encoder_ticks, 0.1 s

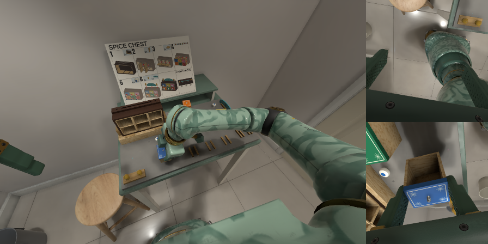R joints 69 28 -76 123 88 -103 29, 398 -19 916, 20 30 -93, -98 0 -21, 55. L joints 146 70 -109 136 161 -119 107, 307 275 1125, 0 0 -100, 0 -100 0, 110. Torso joints 312. Base. Head -16 48. Camera 152 -21 1346, 64 -18 -74, -27 -96 0
2832,2369,1182,3453,3053,879,2377,55,3710,2839,813,3601,3879,690,3263,110,312,0,0,2048,1869,2595

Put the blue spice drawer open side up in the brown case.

2852,2314,1145,3458,2973,843,2295,45,3709,2840,813,3600,3879,689,3262,110,312,0,0,2048,1871,2596
